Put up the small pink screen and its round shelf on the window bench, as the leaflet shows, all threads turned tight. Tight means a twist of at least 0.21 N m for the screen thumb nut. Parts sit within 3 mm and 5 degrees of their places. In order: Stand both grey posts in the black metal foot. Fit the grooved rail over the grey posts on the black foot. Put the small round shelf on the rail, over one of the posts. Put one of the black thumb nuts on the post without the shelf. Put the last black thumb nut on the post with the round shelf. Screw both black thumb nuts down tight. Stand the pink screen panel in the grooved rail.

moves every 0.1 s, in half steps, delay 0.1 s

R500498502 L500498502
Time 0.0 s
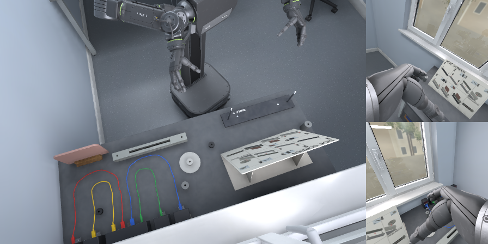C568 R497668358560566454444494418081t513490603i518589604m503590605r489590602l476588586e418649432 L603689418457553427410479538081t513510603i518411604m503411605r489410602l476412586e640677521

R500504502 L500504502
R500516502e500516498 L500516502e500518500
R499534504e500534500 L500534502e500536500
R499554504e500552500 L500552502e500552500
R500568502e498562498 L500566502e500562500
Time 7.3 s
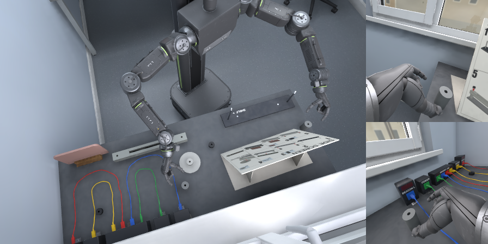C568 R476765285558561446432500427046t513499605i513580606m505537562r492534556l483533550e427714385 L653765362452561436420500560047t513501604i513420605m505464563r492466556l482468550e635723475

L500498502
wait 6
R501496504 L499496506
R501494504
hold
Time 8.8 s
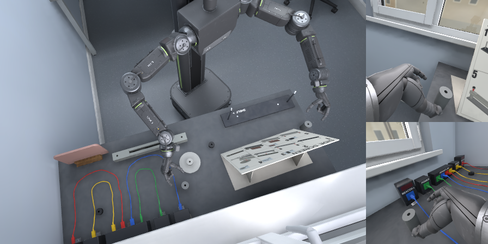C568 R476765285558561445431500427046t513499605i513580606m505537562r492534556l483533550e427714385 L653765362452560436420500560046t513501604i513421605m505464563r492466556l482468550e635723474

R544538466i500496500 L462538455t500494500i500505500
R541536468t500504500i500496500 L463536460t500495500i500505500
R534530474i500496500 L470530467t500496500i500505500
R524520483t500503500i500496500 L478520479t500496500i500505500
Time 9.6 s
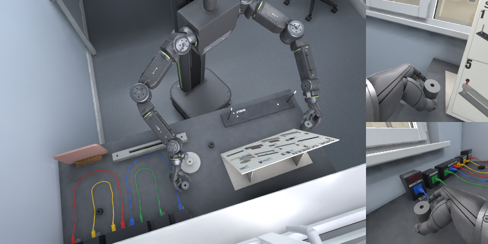C568 R486773277558561446431500427033t513507605i513569606m505537562r492534556l483533550e436727379 L645773352452560436420500560027t513488604i513434605m505464563r492466556l482468550e628728464

R500498502t500503500i500495500 Lt500496500i500505500
Rt500504500i500495500 Lt500496500i500505500
Rt500504500i500495500 Li500505500
Rt500504500i500494500 Lt500497500i500504499m500500499r500500499
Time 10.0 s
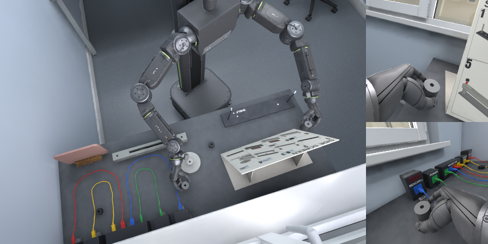C568 R486773277558561445431500427027t513511605i513564606m505537562r492534556l483533550e436727379 L645773352452560436420500560021t513485604i513439605m505464563r492466556l482468550e628729464

Rt500504500i500494500 Lt500489498i501511497m500500498r500500498l501499498
Rt500504500i500494500 Lt501481496i502517495m500500497r500500497
Rt500504499i500495499 Lt501481495i502517495m500500497
Rt500512498i501489497m500500498r500500498l500500499 Lt502480495i503519495m500500497r500500498l500500498
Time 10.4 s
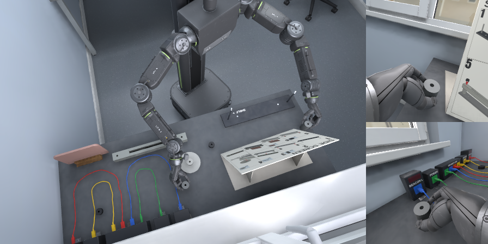C568 R486773277558561445431500427022t513514605i513559606m505537562r492534556l483533550e436727379 L645773352452560436420500560019t513483604i513441605m505464561r492466554l482467548e628729464

Rt501519496i502482494m500500497l500500498 Lm500500497r500500498
Rt502521496i503481494r500500497 Lr500500498l500500498
Rt502522495i503480494m500500497l500500498 Lm500500497r500500498l500499498
R502492502i503481494r500500498l500500498 L497492504
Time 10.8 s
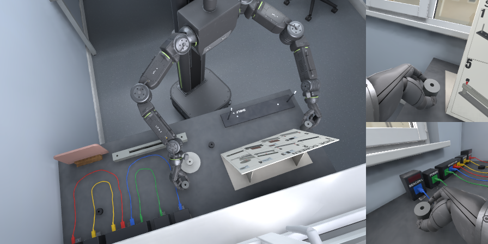C568 R486773277558561445431500427019t513515605i513557605m505537560r492534554l482533548e436727379 L645773352452560436420500560018t513482604i514440605m505464557r492466552l482467546e628729464

R501466504t501521495m500500497r500500498 L497470504m500500498r500500498l500499498e506476501
R504438509500496502500r500500498l501501498 L496442507500502500500m500500498r500500498e516454510
R518420530500486502500 L493418523500506500500e528438530
R538420555500474500500m500500498r500500498l500500498 L485408544500512500500e538436553
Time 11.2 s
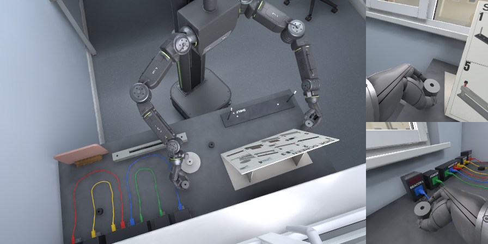C568 R486770277558561446432500427019t512516605i513558605m505537557r492534551l482534546e435725379 L645770352452560436420500560018t513482604i514440605m505463554r492466549l482465544e629726465

R554432576500464500500 L478410569500516500500m500499499r500499499l500499499e545444579
R565446591500456500500t503520495m500500498r500500498l500500498 L471418588500522500500e544454593
R571456599500452500500 L467424601500526500500
R575460601500450500500 L464424605500528502500
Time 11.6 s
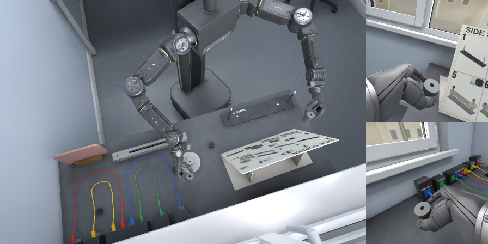C568 R493759287565561455444500417019t512516604i513558605m505537555r492534549l482534544e430717382 L643757360448560440424500565018t513482604i514441605m505463553r492466548l482465543e636716475

R575464601500450500500m500501499r500501499l500501499 L462428606500530500500t503481495r499499499
R575464603500450498500 L462430604500528500500
R575464603500450498500 L466438595498526500500
R575464603500448498500 L471450580498522500500
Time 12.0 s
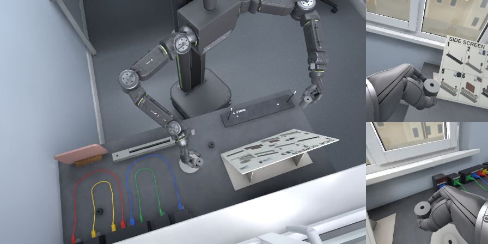C568 R505753302574561473467500406019t513516604i513558605m505538553r492534548l482535543e426710386 L637746376440560447434500575019t513482604i514440605m505462553r491465547l482464543e641712491

R577464602500448500500t501520495r499501499 L480466555500516502500
R577464602500448500500
R577464602500448500500 L495492515500506500500
R577464602500448498500
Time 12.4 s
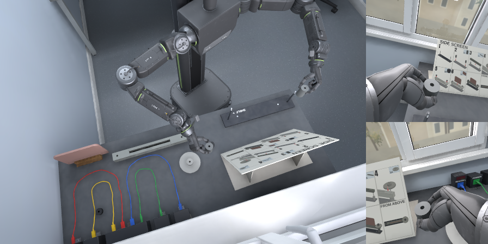C568 R516748318579561494493500400019t513516604i513558605m505538553r491535547l482535542e424706388 L633740386435560453441500581018t513482604i514440605m505462553r491465547l482464543e642712500

R579464602500448498500 L499498504500502500500
R578462604500450498500
R578464604500450500500
R579464602500448500500
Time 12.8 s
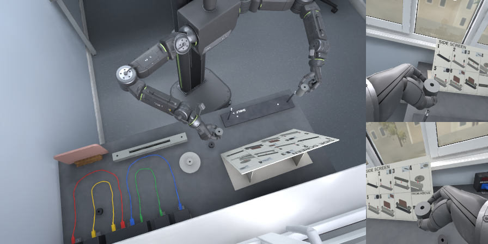C568 R528743334578561515519500402019t513516604i513558605m505538553r491535547l482535542e425706387 L633740386435560454442500582018t513482604i514440605m505462553r491465547l482464543e642712501

R579464602500448498500
R577464600500450498500
R571466592500454498500
R559470580500460500500
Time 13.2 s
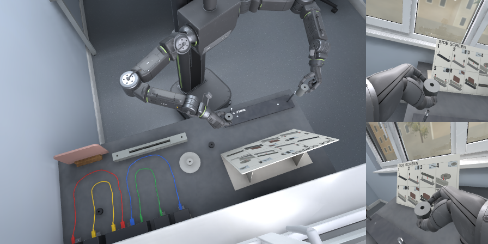C568 R540737350571561535544500410019t513516604i513558605m505538553r491535547l482535542e428713383 L633740386435560454443500582018t513482604i514440605m505462553r491465547l482464543e642712501

R540478555
R522488531500484498500
hold
hold
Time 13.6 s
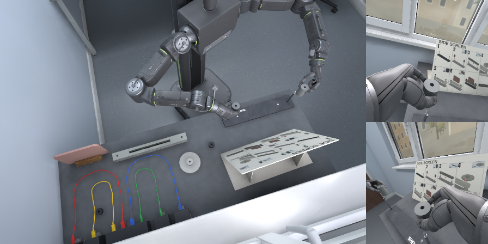C568 R548734360564561547559500419019t513516604i513558605m505538553r491535547l482535542e434720379 L633740386435560454443500582018t513482604i514440605m505462553r491465547l482464543e642712501

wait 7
R498500502
hold
hold
hold
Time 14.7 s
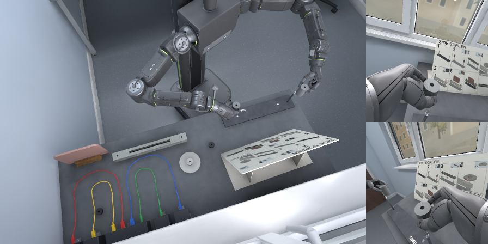C568 R548734361564560548560500420019t513516604i513558605m505538553r491535547l482535542e434720379 L633740386435560454443500582018t513482604i514440605m505462553r491465547l482464543e642712501

R497498504 L499500504
R494500507500500502500 L496500507
R494500511 L494502511
R491500512 L491502512t503481495i501519494r500499500
R491500512 L491502512
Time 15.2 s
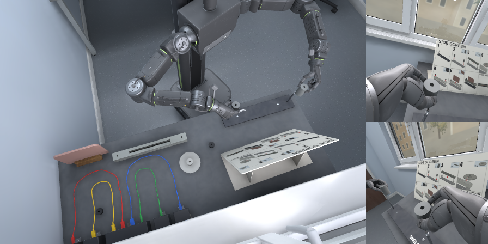C568 R547734362563561548560500420019t513516604i513558605m505538553r491535547l482535542e434719379 L633740387435560454442500582018t513482604i514440605m505462553r491465547l482464543e642713501

R492502511 L491502512502500498500
R492502511 L491502512
R492502511 L491502512
R491500512 L491502512
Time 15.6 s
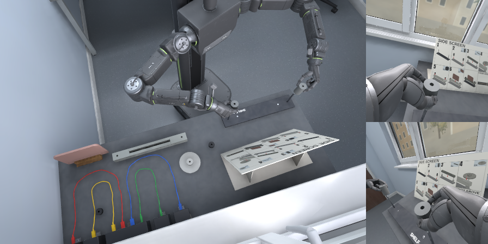C568 R546735363563561548560500420019t513516604i513558605m505538553r491535547l482535542e432718380 L632741389435561454442500582018t515482604i512441605m505462553r491464547l482464543e642712503

R491500512500500502500 L493500513
R494502511 L493502513
R496506507 L494506509
R497510504 L497510505t500481495
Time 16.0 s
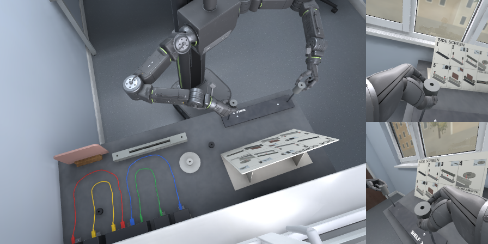C568 R545735364563561547560501420019t513516604i513558605m505538553r491535547l482535542e431716381 L631741390435561454442500582018t515482604i512441605m505462553r491464547l482464543e642712505

R498512502 L498512502
R498512502 L500512502
R500512502 L500514502e500498498
R500496502t503520495r500501500 L500498502e500498500
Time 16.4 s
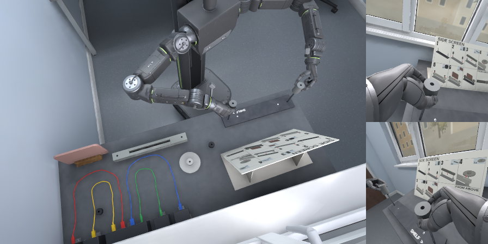C568 R545737365563562548560501420019t513516604i513558605m505538553r491535547l482535542e431716381 L630742391435561454442500582018t516483604i512441605m505462553r491464547l482464543e642713505

Lt498481495e500498500
hold
hold
hold
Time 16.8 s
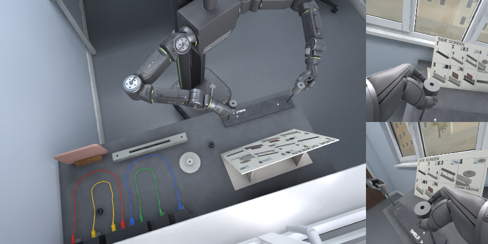C568 R545737365563562548560501420019t514516604i513558605m505538553r491536547l482535542e431717381 L631742391435561454442500582019t515483604i512441605m505462553r491464547l482464543e642712505

hold
R500500502
R500504502500500498500 L500502500t498481495
R500506502 L500502498
R500508502 L500502500
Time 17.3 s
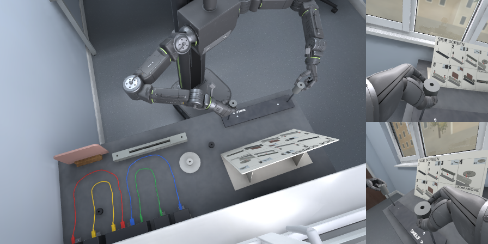C568 R545737365563562548560501420019t514516604i513558605m505538553r491536547l482535542e431717381 L630742391435561454442500582019t514483604i512441605m505462553r491464547l482464543e642712505

R500510502 L500502502
R500510502 L499502504
R500510502 L497502505
R500508500
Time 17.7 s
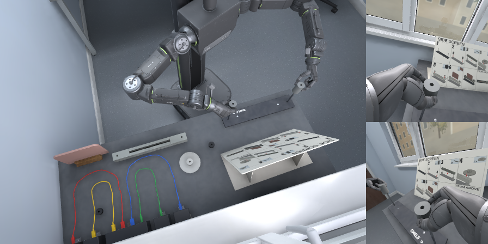C568 R545738365563561548560500420019t514516604i513558605m505538553r491536547l482535542e430717382 L631742391435561454442500582019t514483604i512441605m505462553r491464547l482464543e642712505

R502506500 L495504503
L496504499
R501502504
R499502506t500520495 L498504498
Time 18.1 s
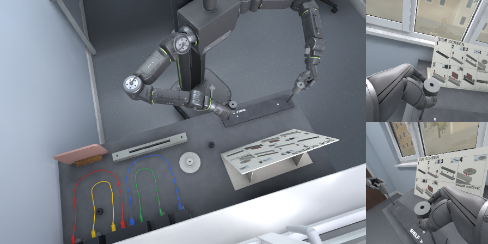C568 R545739365563561548560500420019t514516604i513558605m505538553r491536547l482535542e431717381 L630742391435561454442500582019t513483604i512441605m505462553r491464547l482464543e642712505

R497504505
R495504503 L500506498
R496504499 L502506500
R498504498 L500508502t498481495
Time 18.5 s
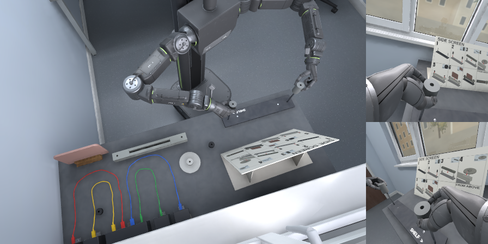C568 R545740365563561548560500420019t514516604i513558605m505538553r491536547l482535542e430717382 L630742391435561454442500582019t513483604i512441605m505462553r491464547l482464543e642712505

L499512504
R502504500 L498514502
R500498502 L500500502
hold
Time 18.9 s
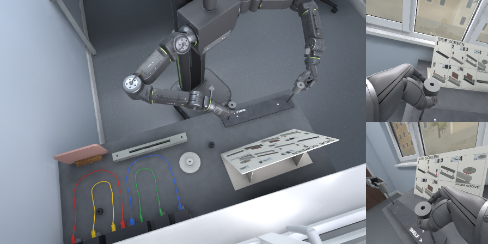C568 R545741365563561548560500420019t512516604i513558605m505538553r491536547l482535542e430717382 L630742391435561454442500582019t514483604i512441605m505462553r491464547l482464543e642713505

hold
R500498502
hold
hold
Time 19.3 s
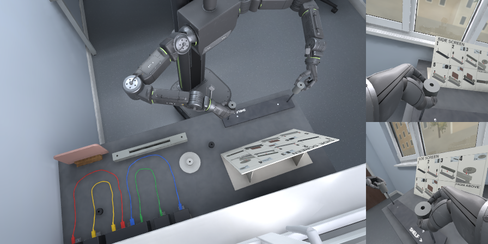C568 R545740365563561548560501420019t512516604i513558605m505538553r491536547l482535542e430717382 L630742391435561454442500582019t513483604i512441605m505462553r491464547l482464543e642712505

hold
L500502500t497481495
Rt503520495 L500502498
L500504498
L502502500
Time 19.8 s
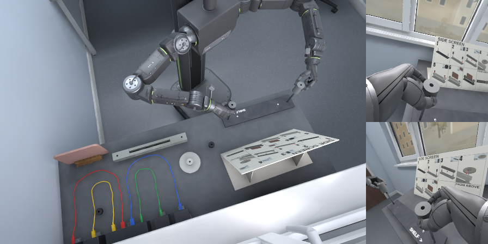C568 R545741365563561548560500420019t512516604i513558605m505538553r491536547l482535542e430717382 L630742391435561455442500582019t510483604i512441605m505462553r491464547l482464543e642712505

L501500506t502481496i503519495
L498498508
L497500505
L493500505t503480495
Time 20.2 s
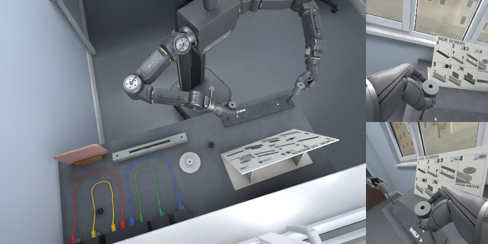C568 R545741365563561548560500420019t513516604i513558605m505538553r491536547l482535542e430717382 L631743391435561455442500582019t509483604i512441605m505462553r491464547l482464543e642713505

L494500501
L494498499
L496500497
L499500496
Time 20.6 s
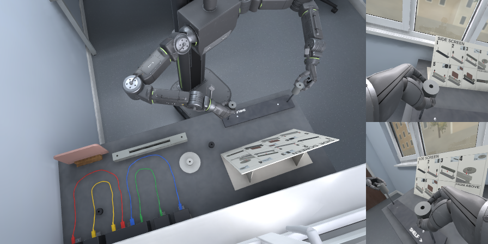C568 R545741365563561548560500420019t513516604i513558605m505538553r491536547l482535542e430717382 L630743391435561454442500582019t509483604i512441605m505462553r491464547l482464543e642713505

L502500498t504480495
L504500499
L504500503
L501504504
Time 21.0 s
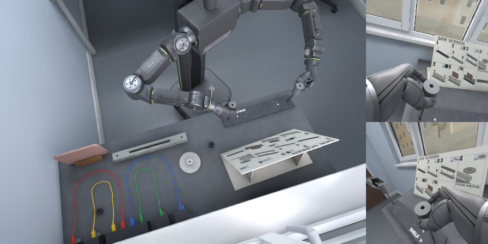C568 R545741365563561548560500420019t513516604i513558605m505538553r491536547l482535542e430717382 L630743390435561455442500582019t510483604i512441605m505462553r491464547l482464543e642713504

L499506506
L497508505
L497508504t503480495i503518494
L500510502
